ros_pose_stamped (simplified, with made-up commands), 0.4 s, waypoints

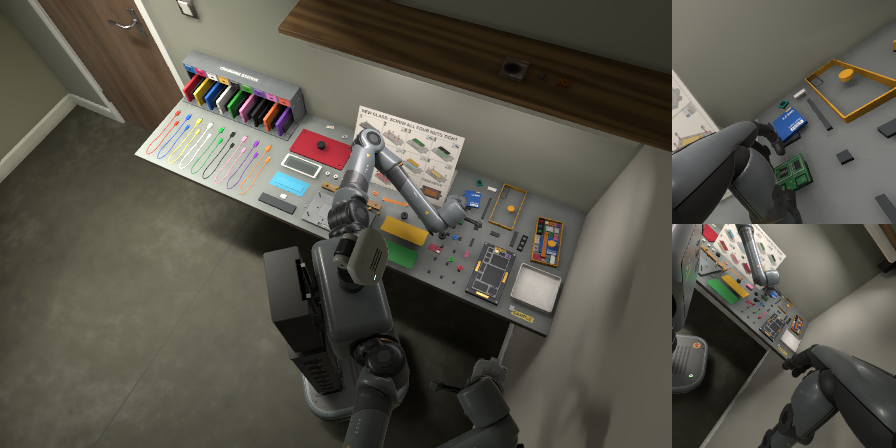R 276 -317 1179, -4 -24 -97, 65 73 -21, 96, tips 17 -13 122, 29 106 123, 6 107 125, -18 107 121. L 488 307 818, 0 0 -100, -50 -87 0, 30, tips 17 -15 108, 27 -78 109, 6 -44 75, -13 -40 66. Base. Camera 14 -427 2304, 2 48 -88, 98 -20 -8
right_pose: {position: {x: 0.2762, y: -0.3172, z: 1.1794}, orientation: {x: 0.349, y: 0.929, z: -0.120, w: 0.024}}
right_gripper: {position: 0.0960}
right_thumb: {thumb_x: 0.0169, thumb_y: -0.0127, thumb_z: 0.1219}
right_index: {index_x: 0.0291, index_y: 0.1060, index_z: 0.1235}
right_middle: {middle_x: 0.0056, middle_y: 0.1070, middle_z: 0.1246}
right_ring: {ring_x: -0.0180, ring_y: 0.1068, ring_z: 0.1211}
left_pose: {position: {x: 0.4879, y: 0.3069, z: 0.8176}, orientation: {x: 0.966, y: -0.258, z: 0.000, w: 0.001}}
left_gripper: {position: 0.0295}
left_thumb: {thumb_x: 0.0170, thumb_y: -0.0149, thumb_z: 0.1078}
left_index: {index_x: 0.0268, index_y: -0.0779, index_z: 0.1088}
left_middle: {middle_x: 0.0056, middle_y: -0.0440, middle_z: 0.0746}
left_ring: {ring_x: -0.0131, ring_y: -0.0400, ring_z: 0.0663}
base: {forward: 0.0000, left: 0.0000, turn_left: 0.000}

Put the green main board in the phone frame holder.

right_pose: {position: {x: 0.2761, y: -0.3172, z: 1.1794}, orientation: {x: 0.349, y: 0.929, z: -0.120, w: 0.024}}
right_thumb: {thumb_x: 0.0168, thumb_y: -0.0127, thumb_z: 0.1219}
right_index: {index_x: 0.0291, index_y: 0.1059, index_z: 0.1235}
left_pose: {position: {x: 0.4884, y: 0.3089, z: 0.8082}, orientation: {x: 0.967, y: -0.255, z: 0.000, w: 0.002}}
left_gripper: {position: 0.0297}
left_thumb: {thumb_x: 0.0171, thumb_y: -0.0147, thumb_z: 0.1078}
left_index: {index_x: 0.0263, index_y: -0.0780, index_z: 0.1087}
left_middle: {middle_x: 0.0056, middle_y: -0.0440, middle_z: 0.0747}
left_ring: {ring_x: -0.0133, ring_y: -0.0400, ring_z: 0.0660}
